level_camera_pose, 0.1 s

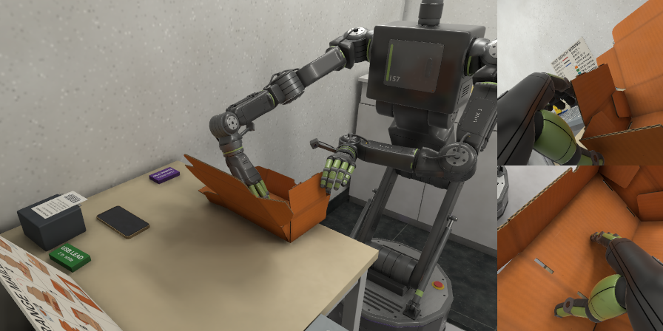R -25 586 974, -20 97 13, 75 24 -62, 96, tips 25 13 126, 24 135 106, 4 152 103, -16 135 107, -38 123 85. L 195 520 890, -37 63 -69, 16 77 61, 79, tips 15 0 125, 21 -94 126, 4 -94 126, -12 -93 121, -27 -94 107. Base. Camera 1402, -1 44 90, 100 2 0
R494646493480597513575524438096t500500500i500500500m500500500r500500500l500500500 L549630473463563431516577561079t500500500i500500500m500500500r500500500l500500500 B500500500

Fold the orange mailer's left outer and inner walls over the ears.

R493650495475595520573532440096i501497503m501487512r501491506l500499500 L548630472460561432519579559079i500501500l500499499
